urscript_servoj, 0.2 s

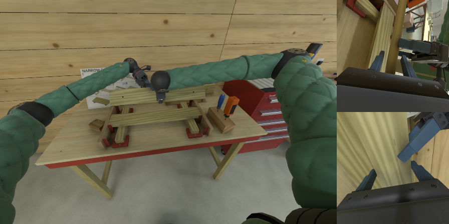R joints 102 38 -100 125 -130 82 3, 746 -54 199, 71 -1 -71, 71 -1 71, 95. L joints 80 29 -74 83 -46 89 -18, 781 -18 211, -57 -60 -56, -71 1 70, 46. Torso joints 602. Base. Head -9 39. Camera 150 -14 551, 76 -12 -64, -16 -99 0
servoj([1.7775, 0.6545, -1.7522, 2.1739, -2.2699, 1.4315, 0.0567]) # right
rq_move(35) # right
servoj([1.3947, 0.5057, -1.2832, 1.4534, -0.8026, 1.5449, -0.3218]) # left
rq_move(149) # left
set_torso([0.602])
set_base([0.000, 0.000, 0.0000])
set_head([-0.1557, 0.6813])

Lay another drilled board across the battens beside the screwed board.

servoj([1.7790, 0.6547, -1.7516, 2.1768, -2.2734, 1.4337, 0.0590]) # right
rq_move(70) # right
servoj([1.4242, 0.5419, -1.2682, 1.4285, -0.7965, 1.5840, -0.3128]) # left
set_base([0.000, 0.000, -0.0002])
